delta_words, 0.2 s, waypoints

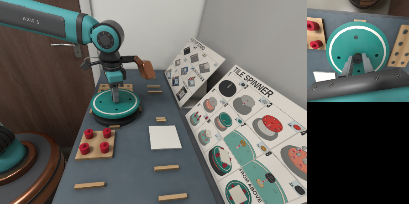R -128 330 472, 0 100 0, -42 0 91, 26. Base. Camera 422, 4 59 81, 100 -7 0

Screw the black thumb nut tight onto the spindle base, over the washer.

R right 0 cw 18 close 4 B500500500
